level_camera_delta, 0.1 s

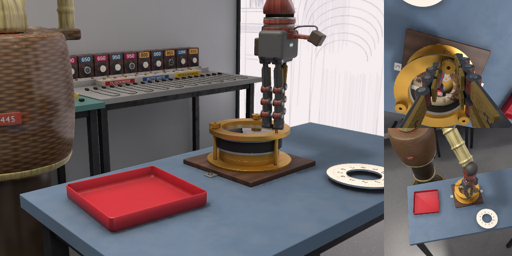R 173 213 978, -1 100 0, -53 0 -85, 22. Camera 334, 0 23 97, 100 1 0

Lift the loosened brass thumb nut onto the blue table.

R500502500500499500492
